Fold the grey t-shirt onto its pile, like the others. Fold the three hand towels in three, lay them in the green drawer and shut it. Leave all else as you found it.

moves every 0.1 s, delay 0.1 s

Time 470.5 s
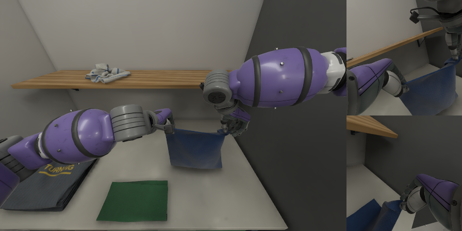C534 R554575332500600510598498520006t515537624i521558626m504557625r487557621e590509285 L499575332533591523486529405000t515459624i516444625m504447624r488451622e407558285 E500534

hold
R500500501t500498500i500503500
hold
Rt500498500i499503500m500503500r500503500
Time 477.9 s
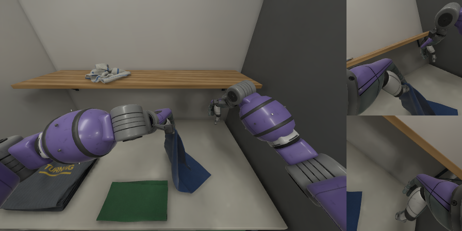C534 R552587370500600505490495599055t515512625i521582625m504582626r488583621e588570282 L500575332533591523485529406000t515459624i516444625m504447624r488451622e407558285 E500534

Re467523502
Re466520503
Re465517503
Re473511503
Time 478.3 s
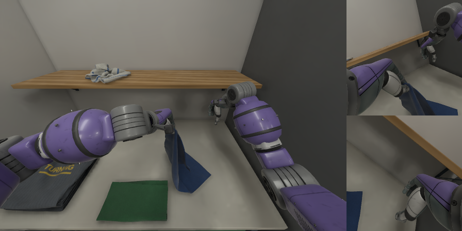C534 R553588370499600505490495599055t515512625i521582625m504582626r488583621e575580283 L500575332533591523485529405000t515459624i516444625m504447624r488451622e407558285 E500534

hold
hold
hold
hold
hold
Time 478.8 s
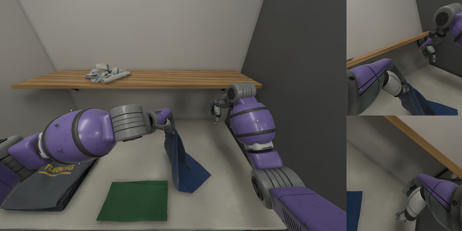C534 R552588369500600505490495599055t515512625i521582625m504582626r488583621e569583284 L500575332533591523485529406000t515459624i516444625m504447624r488451622e407558285 E500534

hold
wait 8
R500503491503504504500
R501505481506509507500
R501508474507512509500
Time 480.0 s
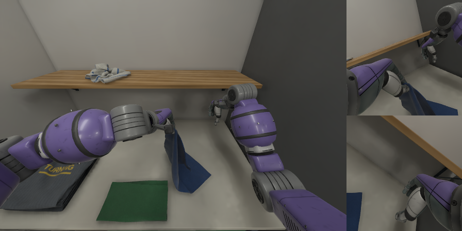C534 R552588367497600508494492599055t515512625i521582625m504582626r488583621e569584282 L500575332533591523485529406000t515459624i516444625m504447624r488451622e407558285 E500534

R501507475507512510500
R500509476507511510500
R500510476507511509500
R499510476507512509500
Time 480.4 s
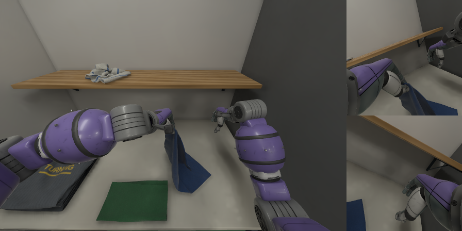C534 R552591358486597520512482598055t515512625i521582625m504582626r488583621e568596270 L500575332533591523485529406000t515459624i516444625m504447624r488451622e407558285 E500534

R499511476507512510500
R499511476507511509500e493520462
R499511477507511509500e503515462
R499507485505507506500e520504475
